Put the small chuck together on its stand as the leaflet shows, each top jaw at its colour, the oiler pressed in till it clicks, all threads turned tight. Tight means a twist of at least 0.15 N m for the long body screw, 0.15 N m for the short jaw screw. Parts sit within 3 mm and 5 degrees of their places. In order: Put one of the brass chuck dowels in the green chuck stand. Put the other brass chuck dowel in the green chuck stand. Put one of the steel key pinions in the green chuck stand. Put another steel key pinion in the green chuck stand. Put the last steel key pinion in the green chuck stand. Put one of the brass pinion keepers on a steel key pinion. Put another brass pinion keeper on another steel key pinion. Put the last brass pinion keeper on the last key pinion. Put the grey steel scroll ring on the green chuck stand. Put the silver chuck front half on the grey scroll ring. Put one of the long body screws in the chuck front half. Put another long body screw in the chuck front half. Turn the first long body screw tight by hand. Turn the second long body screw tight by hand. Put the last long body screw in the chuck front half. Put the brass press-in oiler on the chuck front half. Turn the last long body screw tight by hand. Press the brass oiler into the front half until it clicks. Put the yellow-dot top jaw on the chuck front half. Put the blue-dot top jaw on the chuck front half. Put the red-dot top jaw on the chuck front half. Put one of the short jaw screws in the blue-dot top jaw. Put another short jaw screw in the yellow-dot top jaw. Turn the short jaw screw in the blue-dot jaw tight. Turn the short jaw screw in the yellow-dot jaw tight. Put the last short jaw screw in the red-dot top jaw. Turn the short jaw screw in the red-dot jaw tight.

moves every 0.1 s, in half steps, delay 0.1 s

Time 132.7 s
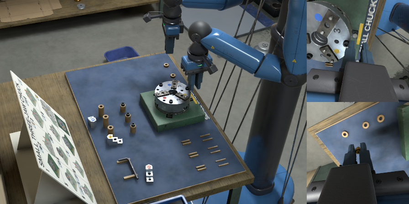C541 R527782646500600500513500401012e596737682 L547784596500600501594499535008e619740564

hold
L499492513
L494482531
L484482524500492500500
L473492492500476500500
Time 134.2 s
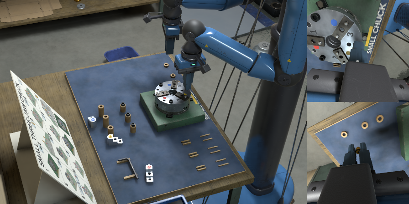C541 R527782645500600500513500401012e596737682 L541783596499600500596501528000e614741567

L504532498502538499500
L504532498501540497500
L503532497499540498500
L503532497499538498500
L503524497499530498500
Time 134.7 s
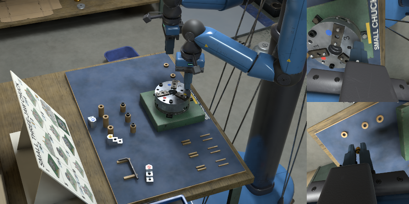C541 R527782646500600500513500401012e596737682 L541783596499600500600501493000e614741567

L502510495
L502502495
hold
hold
hold
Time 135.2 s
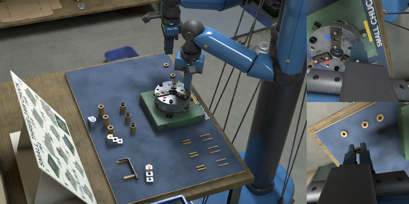C541 R526782645500600500513500401012e596737682 L541783596500600500598500481000e615741566

hold
hold
L488488488500490500530
R501500497 L471478473500474500500
R503496486500498500500 L446482451500450500500
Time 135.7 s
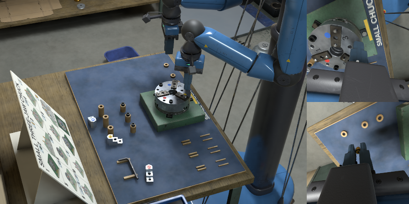C541 R527782645500600500513500401012e596737682 L541782594500600500599500484000e614741567

R506492469500496500500 L424494430500430500500
R510490443500492500500 L413504420500420500500
R515490418500490500500 L407508416500416500500
R518494401499488498500 L406512414498414501500
R521496391499486498500 L406514412498414501500
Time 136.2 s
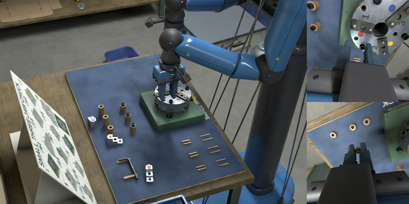C541 R529780633499600500518501402012e589738684 L521781575500600501588500547030e598740569

R522498388497486499500 L406518412498414501500
R522500390497486499500 L406520414498414501500
R521502397499488498500 L410524417498416501500
R517504408499490498500 L417526424498424501500
R512510432497492499500 L440526445499444503500
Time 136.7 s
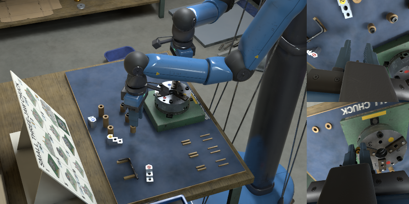C541 R535779604500600501531501405012e573741671 L495787551501600500525500597030e574733563

R507514460498494501500 L462524466499464503500
R504510483 L483514486499482503500
R503502497
hold
hold
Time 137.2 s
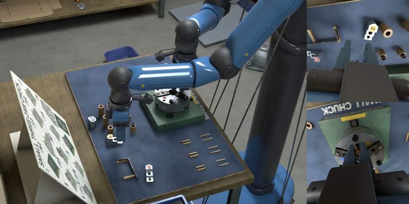C541 R537782593500600500535500406012e570741664 L486792542500600500495500600030e564728559

hold
hold
R501500502 L497502499
R503500503 L496500500
hold
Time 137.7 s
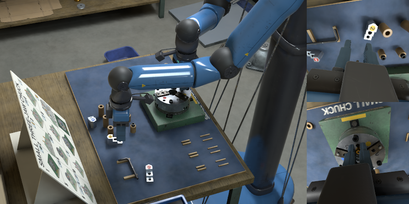C541 R537782593500600500535500406012e570741665 L486792542500600500495500600030e564728559

L500500500
hold
hold
R500502500501500497500
R500504500
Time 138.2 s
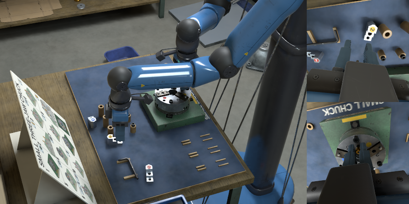C541 R538782594500600500535500406012e570741665 L485792542499600500495500600030e564728559

R500506500
R500506500
R501506502
R501506502
hold
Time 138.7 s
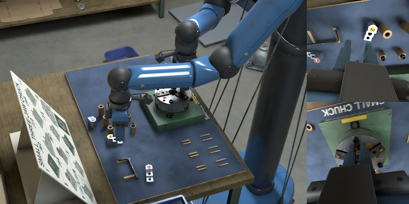C541 R538783594501600500535500406012e570741665 L485792542499600500495500600030e564728559

R500504500
L500500500
hold
R500500500500500500510
R500500500501500502505
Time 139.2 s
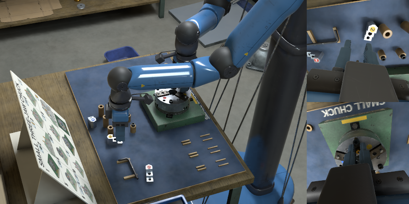C541 R538784594501600500535500406012e570741665 L485792542499600500495500600030e564728559

hold
hold
hold
hold
R500498500
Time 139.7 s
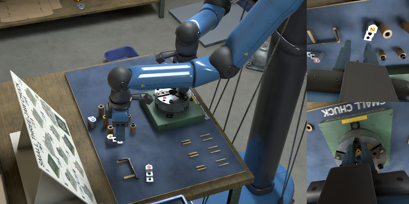C541 R538784594500600501535500406017e570741665 L485792542500600500495500600030e564728559

R500488500
R501480502498500501500
R497486512
R492496523
R494504516
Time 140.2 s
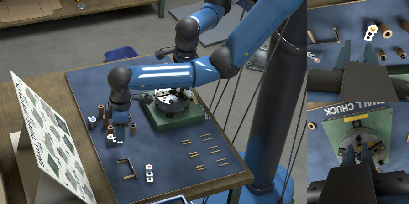C541 R537781595500600500535500406017e570741666 L485792542499600500495500600030e564728559

R498508505
R501514502
R502518499
R502518499
R500524500
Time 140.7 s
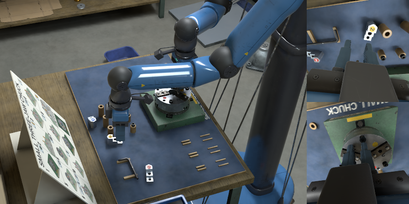C541 R537783597500600499535499406016e571741667 L486792542499600500495500600030e564728559

hold
R500520500
R500508500
R502494499
R506492489
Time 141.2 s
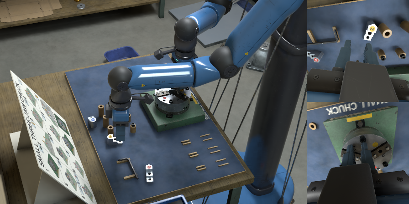C541 R537783597500600499535499406017e571741667 L486792542499600500495500600030e564728559

R508494479
R507504486
R505510496
R500510500
R498508501
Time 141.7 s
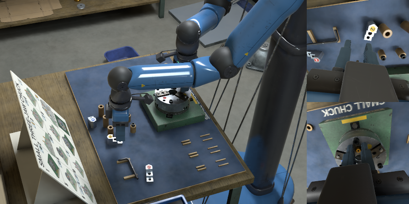C541 R538783594500600500535500406017e570741665 L486792542499600500495500600030e564728559

hold
hold
hold
hold
hold
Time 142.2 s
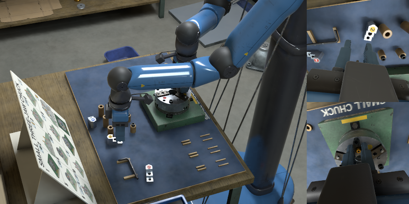C541 R538784594500600500535500406017e570741665 L485792542500600500495500600030e564728559

R503500501
R503498501
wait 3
R500500500500500500483
hold
hold
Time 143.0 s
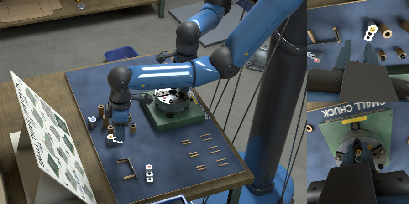C541 R538784594500600500535500406017e570741666 L485792542499600500495500600030e564728559

hold
hold
hold
hold
R500496500
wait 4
R500494500500500500510
R500494500500500500505
hold
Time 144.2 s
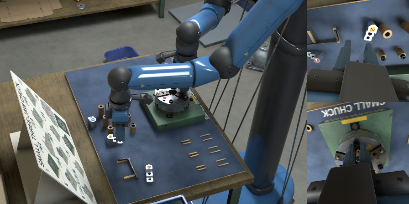C541 R538784594500600500536500407012e570741665 L485792542500600500495500600030e564728559

R501498502
hold
hold
L499506507
L495514518
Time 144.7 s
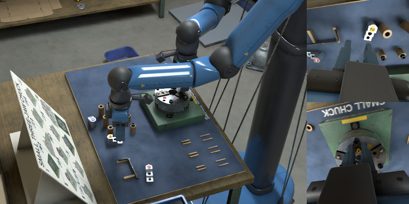C541 R538784594500600500535500406017e570741665 L485792542499600500495500600030e564728559

L492520527
L491522530
R494492501500506500500 L492518523
R480482500500514500500
R455482497500528500500
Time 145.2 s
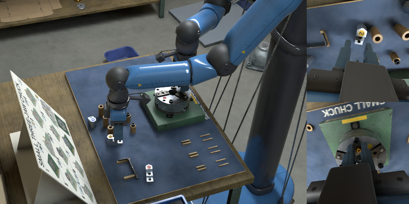C541 R538783594500600500534500406017e570741665 L484797548500600500495500600030e562727561

R425490497500550500500 L500500500
R401498497500566500500
R388502498500574500500
R382506499500578500500
R379510498501578502500
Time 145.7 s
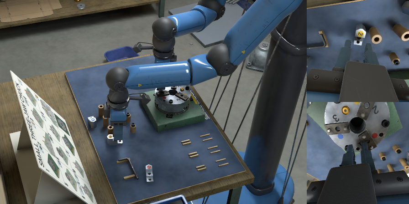C541 R516781593501600499484500401017e562739656 L484797549499600500495500600030e562727561

R379516498501580502500
R381520497501580502500
R384524498501576502500
R388526498501572502500
R410528497501560502500
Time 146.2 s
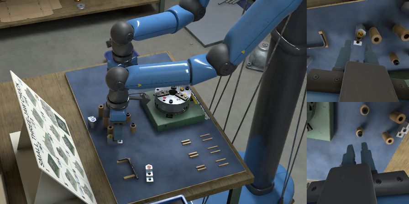C541 R483786592501600500421500439017e543732644 L483797549499600500495500600030e562727561

R441528499501542502500
R470522500499522503500
R489510500498508501500
hold
hold
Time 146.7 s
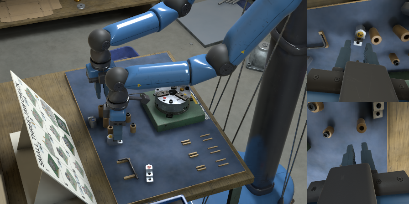C541 R468792592500600500405500469017e531726639 L483797549500600500495500600030e562727561

hold
hold
R499500498
hold
R499498498
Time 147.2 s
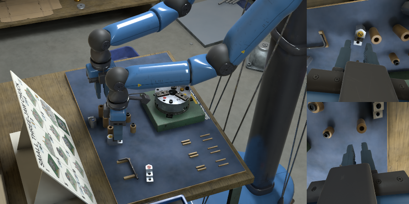C541 R468792591500600500405500469017e531725639 L483797549500600500495500600030e562727561

hold
hold
hold
L500520500500498500500
L501538502500496500500
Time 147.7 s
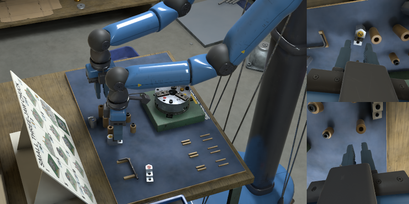C541 R467792591500600500405500469017e531725639 L483797549500600500495500600030e562727561

L503532501500496500500
L502520499
L502512499
L500508500
hold
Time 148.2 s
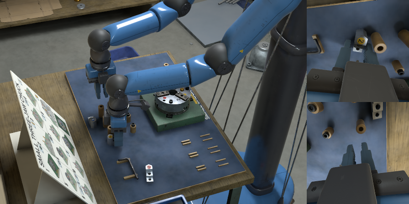C541 R467792591500600500405500469017e531725639 L484805549500600500493500600030e561726561

hold
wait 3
L503498501
hold
hold
hold
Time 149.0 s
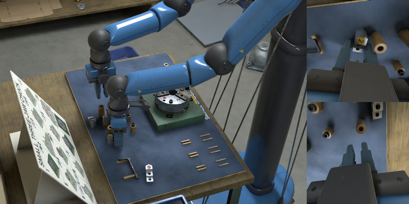C541 R468792591500600500405500469017e531725639 L484805549499600500493500600030e561726561

L501500502500500500470
hold
hold
hold
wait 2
L502478499
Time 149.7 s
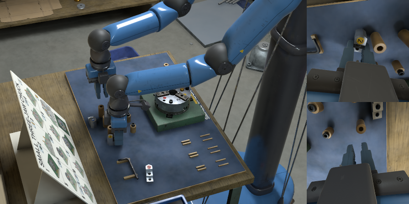C541 R467792591500600500405500469017e531725639 L484805549499600500493500600020e561726561

L503444501
L512426508500506500500
L535430522499514498500
L561444537499524498500
L586454552502534499500
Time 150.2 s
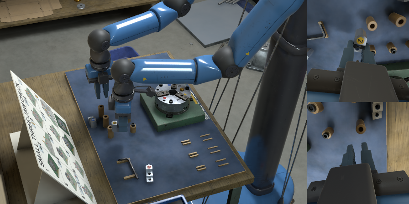C541 R467792591500600500405500469017e531725639 L489790552500600499500501600020e567730562

L602460561502540499500
L608466564499542498500
L609472566499542498500
L607476567502542499500
L606482563502542499500
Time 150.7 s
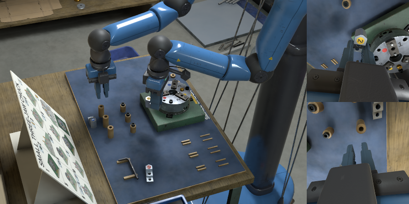C541 R468792591500600500405500469017e531725639 L517780569499600499537501593020e593739568

L600488560499540498500
L581494548499532498500
L555502531502522499500
L529504518502512499500
L510502509
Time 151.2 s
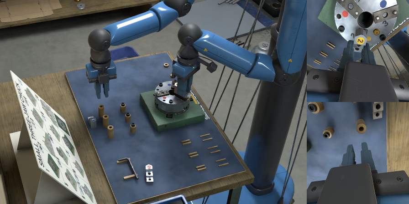C541 R468792591500600500405500469017e531725639 L538778582499600499562501579020e614741568

hold
hold
hold
L500500500500502500500
L499504498502502499500
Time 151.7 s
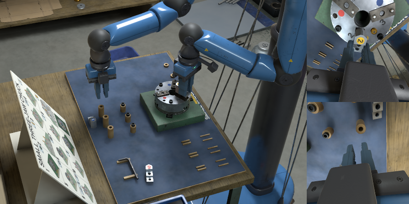C541 R467792591500600500405500469017e531725639 L539779583500600500563500578020e615741567

L499506498
L500508500
L501510502
L503508501
hold
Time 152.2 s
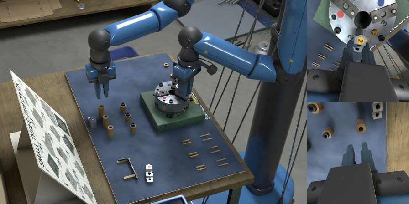C541 R467792591500600500405500469017e531725639 L539781583500600500564499577020e615741567

L500500500
L500500500
hold
L500502500500500500510
hold
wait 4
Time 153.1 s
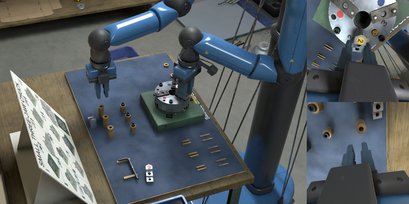C541 R468792591500600500405500469017e531725639 L539781583500600501564500577030e615741567

L500496500
L499482498
L497470493500502500500
L489478474500508500500
L478494453500516500500
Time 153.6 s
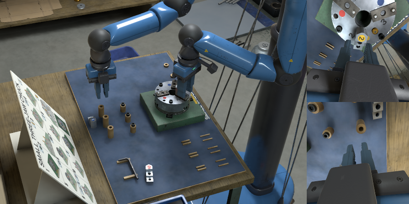C541 R468792591500600500405500469017e531725639 L538779582500600501564500577030e614741568

L467502427500524500500
L458506407498532501500
L451512397498534501500
L451518395498534501500
L451520395498536501500
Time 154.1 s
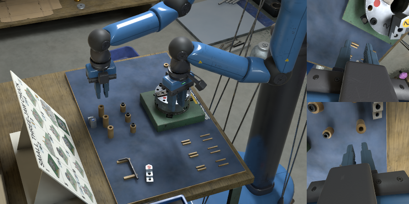C541 R468792591500600500405500469017e531725639 L530778564500600501579499561030e606741568

L452520394498536501500
L451526395498536501500
L451532395498534501500
L453540401496532502500
L459544411496530502500
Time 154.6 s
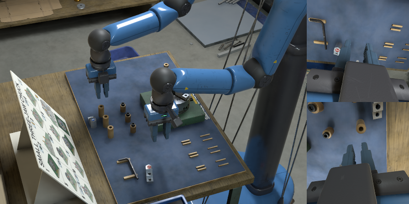C541 R468792591500600500405500469017e531725639 L515786531500600501596499529030e589738560

L470546435498522501500
L481544460498514501500
L491526484
L497506497
L501500502
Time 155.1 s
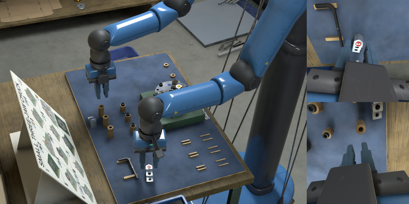C541 R467792591500600500405500469017e531725639 L508797515500600500599500511030e579734552

hold
hold
hold
R501500502 L501500502
R504500505 L502500506 B502502500
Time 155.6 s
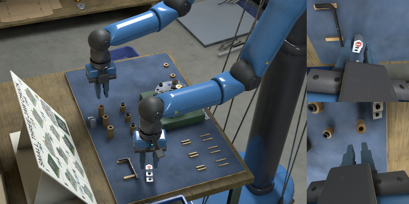C541 R468792591500600500405500469017e531725639 L509797516500600500599500511030e580734553

R507500512 L505498511 B504504500
R506500515 L506500515 B506506500
R508500518 L510502518 B508508500
R511500519 L511500521 B509509500
R511500521 L510500524 B510509500
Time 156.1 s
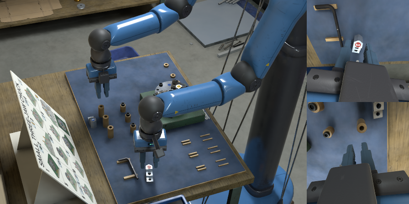C541 R468792592500600500405500469017e532728638 L509797516500600499599500511030e580735551

R512500528 L511500526 B510510500
R512500528 L513500525 B510510500
R512500523 L512498523 B509509500
R511500519 L511500521 B508508500
R508500518 L508500518 B507507500
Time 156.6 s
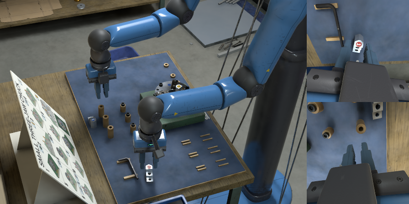C541 R467792591500600500405500469017e534731636 L508797516500600499599500511030e582737548

R506500515 L506498513 B505505500
R504500509 L504500509 B503503500
hold
L502498504
R501498502
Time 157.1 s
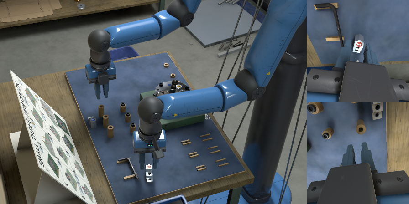C541 R467792591500600500405500469017e534733635 L508797515500600500599500511030e582738546

hold
hold
hold
R493500483500500500513
R486500462
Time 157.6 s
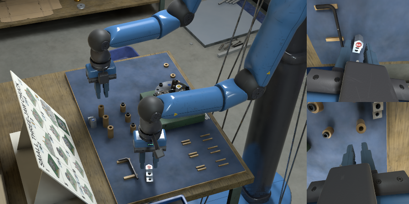C541 R467792591500600500405500469017e534733635 L508797516500600500599500511030e582738546

R474504435
R466510417
R470518426
R481526450501500502500
R492518477
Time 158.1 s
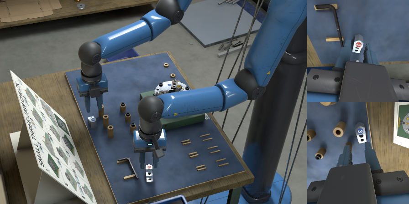C541 R461794576500600500405500469030e523723623 L508797516500600500599500511030e582738546

hold
hold
hold
hold
R500502500
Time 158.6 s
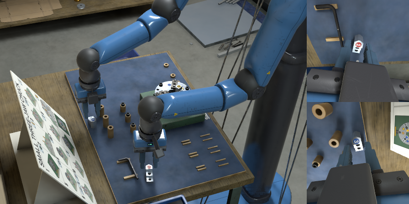C541 R460797572500600500405500469030e521720620 L508797516500600500599500511030e582738546

hold
R501500502
hold
R501498502
hold
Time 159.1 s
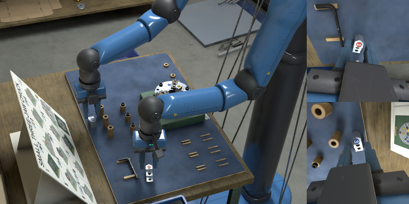C541 R460798572500600500405500469030e521720620 L508797516500600500599500511030e582738546

R500510500
R500528500500498500500
R502532499500496500500
R502524499
R500514500
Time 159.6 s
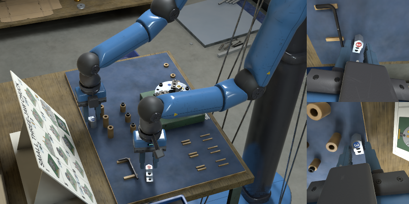C541 R460802572500600500405500468030e520719619 L508797516500600500599500511030e582738546

R500508500
R500506500
hold
hold
hold
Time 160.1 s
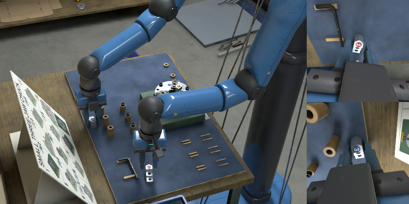C541 R460805572500600500405500467030e518718618 L508797516500600500599500511030e582738546

R501500502500500500470
hold
hold
hold
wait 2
R502480499
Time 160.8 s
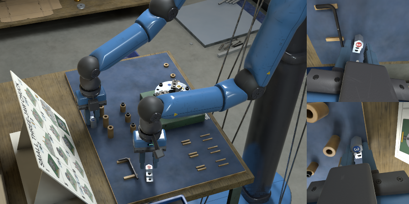C541 R460805572500600500405500467020e519718618 L508797516500600500599500511030e582738546

R504446500500502500500
R521430508500504500500
R547434519500508500500
R575446529499514498500
R596456537501520497500
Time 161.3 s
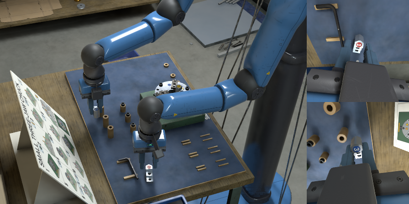C541 R463794573499600500405499470020e527726624 L508797516500600500599500511030e582738546

R607464541502522499500
R610466542502522499500
R611470541501522497500
R611474541501522497500
R611480541499522498500
